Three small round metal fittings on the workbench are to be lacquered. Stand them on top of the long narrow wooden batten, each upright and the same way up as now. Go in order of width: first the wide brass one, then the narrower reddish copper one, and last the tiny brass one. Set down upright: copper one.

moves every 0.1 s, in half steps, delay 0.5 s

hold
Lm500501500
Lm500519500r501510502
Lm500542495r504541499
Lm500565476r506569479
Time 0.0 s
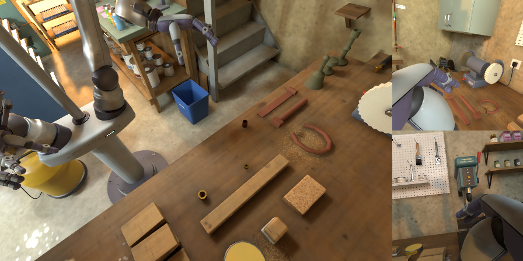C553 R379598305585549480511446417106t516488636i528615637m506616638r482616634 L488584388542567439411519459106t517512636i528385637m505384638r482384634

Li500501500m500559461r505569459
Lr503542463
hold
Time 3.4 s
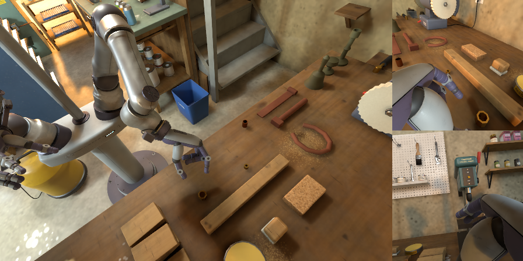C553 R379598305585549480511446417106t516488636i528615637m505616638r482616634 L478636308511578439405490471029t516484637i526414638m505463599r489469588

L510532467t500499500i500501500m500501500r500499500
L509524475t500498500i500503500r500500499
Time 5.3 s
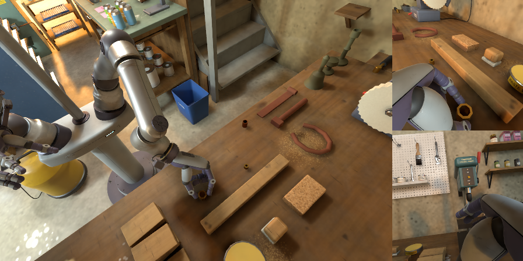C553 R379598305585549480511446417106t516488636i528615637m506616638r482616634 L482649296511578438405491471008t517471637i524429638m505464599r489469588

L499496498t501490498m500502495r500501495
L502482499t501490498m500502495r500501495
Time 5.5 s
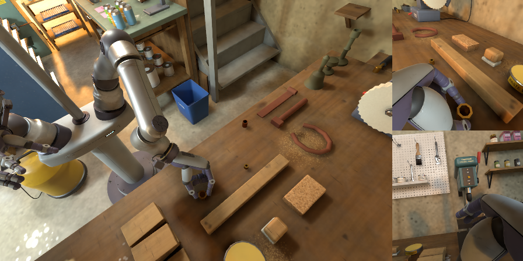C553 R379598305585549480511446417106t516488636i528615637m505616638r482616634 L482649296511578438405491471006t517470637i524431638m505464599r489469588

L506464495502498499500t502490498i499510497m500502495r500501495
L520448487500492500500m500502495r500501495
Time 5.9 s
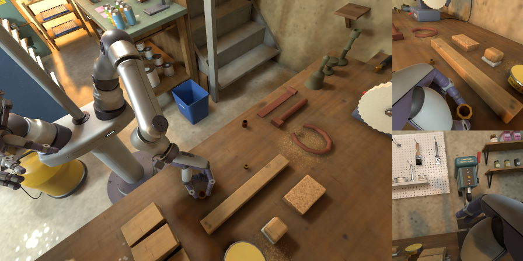C553 R379598305585549480511446417106t516488636i528615637m506616638r482616634 L482649296511578438405491471004t516469637i524432638m505465594r489471584

L566470458499482498500m500501495r500500495
L560494463499484498500m500501495r500500496
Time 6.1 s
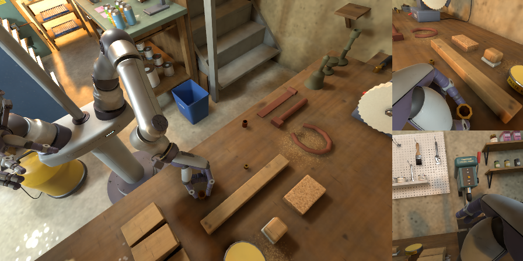C553 R379598305585549480511446417106t516488636i528615637m505616638r482616634 L482648296511578438405491471003t516469637i524432638m505466592r489471582

L544506471499490498500
L526506485499494498500m500500497r500500498
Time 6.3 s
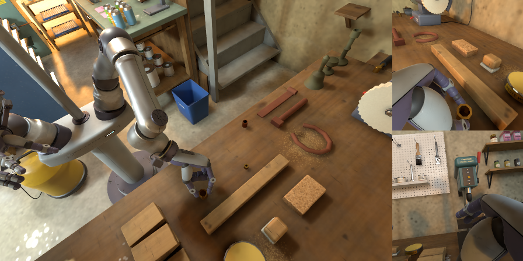C553 R379598305585549480511446417106t516488636i528615637m506616638r482616634 L484642294513578439406491468002t516469637i524432638m505468589r489472579

hold
Lm500499498
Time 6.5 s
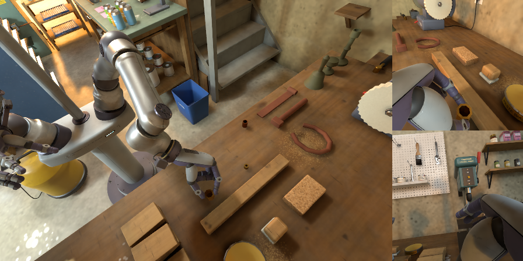C553 R379598305585549480511446417106t516488636i528615637m505616638r482616634 L492636290518578440408491461002t516469637i524432638m506468585r489473575

hold
L499502498
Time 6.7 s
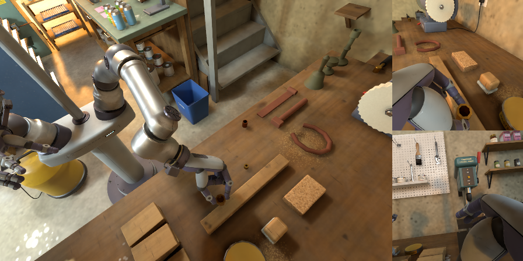C553 R379598305585549479511446417106t516488636i528615637m505616638r482616634 L496635287521578441410491457002t516469637i524432638m506469583r489472572

L500510500
L500520500
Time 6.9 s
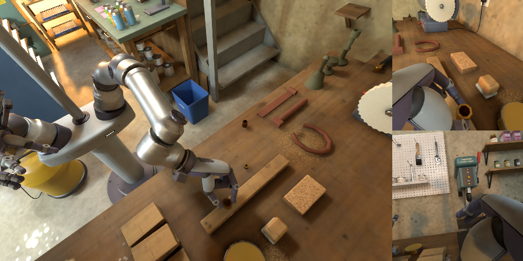C553 R379598305585549480511446417106t516488636i528615637m505616638r482616634 L500636285522578441411491454002t516469637i524432638m505469580r489472571

L501522502
L500518500
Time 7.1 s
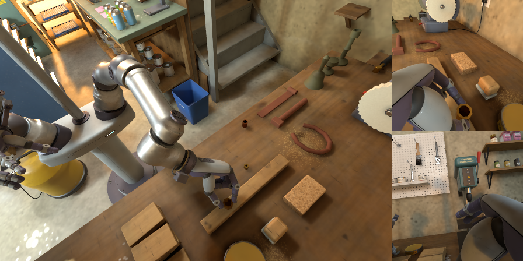C553 R379598305585549480511446417106t516488636i528615637m506616638r482616634 L500636285522578441411491454002t516469637i524432638m506469580r489472571

L500514500
L500510500t502493498i499507497
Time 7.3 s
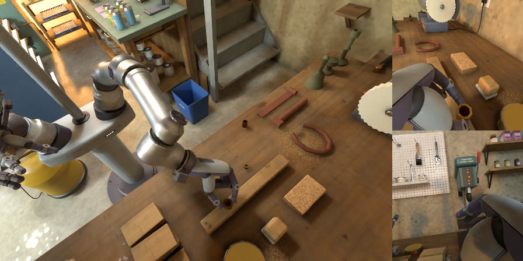C553 R379598305585549480511446417106t516488636i528615637m505616638r482616634 L500636284523578441411491454002t516469637i524432638m505468579r489472571

L501506502t501498499i500503499
L500502500t500501500i500499500
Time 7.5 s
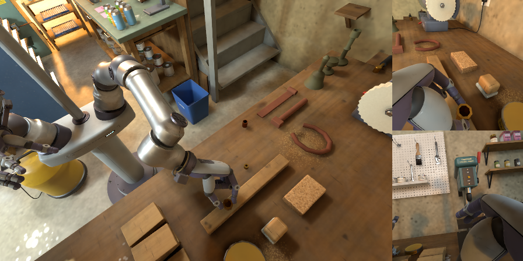C553 R379598305585549480511446417106t516488636i528615637m506616638r482616634 L500639284523578441411491455002t516469637i524432638m506468579r489472571

L500502500t500501500i500499500
Lt500502500i500498500
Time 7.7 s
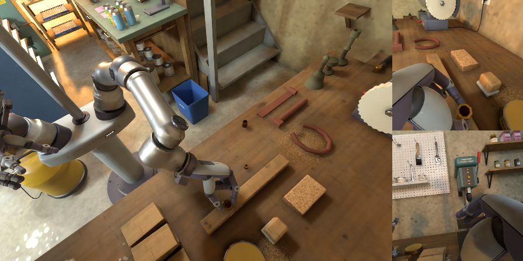C553 R379598305585549480511446417106t516488636i528615637m506616638r482616634 L500640285523578441411491454002t516469637i524432638m506468579r489472571

Lt500502500i500498500
Lt500505500i501493500m500500503r500500503
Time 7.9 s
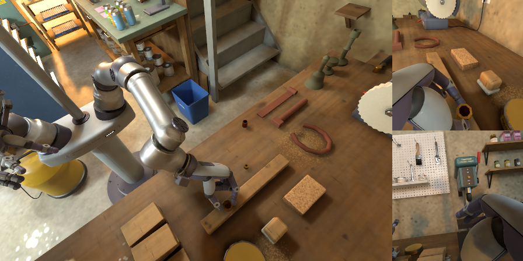C553 R379598305585549480511446417106t516488636i528615637m505616638r482616634 L500642285523578441411491454003t516469637i524432638m506468579r489472571

Lt501506500i501492500m500498510r500499510
Lt501504500m500498513r500499510
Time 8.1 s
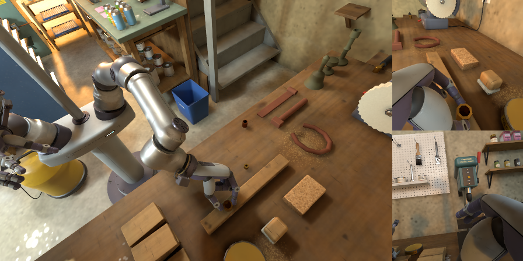C553 R379598305585549480511446417106t516488636i528615637m505616638r482616634 L500642285523578441411491454004t516470636i524431638m505468579r489472571

Lm500497513r500498510
L500496503m500497509r500498508
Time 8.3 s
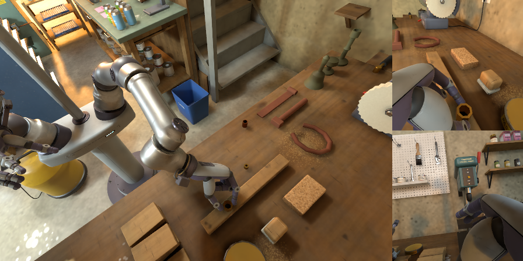C553 R379598305585549480511446417106t516488636i528615637m506616638r482616634 L500642285523578441411491454005t516471637i524430638m506468579r489472571

L498482514m500498506r500498507
L496468528500500503500t500503500i500497500m500499504
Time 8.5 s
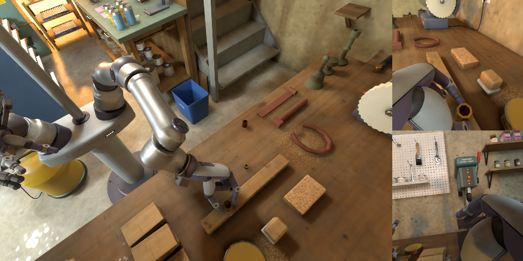C553 R379598305585549480511446417106t516488636i528615637m505616638r482616634 L500642285523578441411491454010t516474637i525426638m506468580r489472572

L499460554500498503500t500504500i500496500
L503462579501496502500m500499501
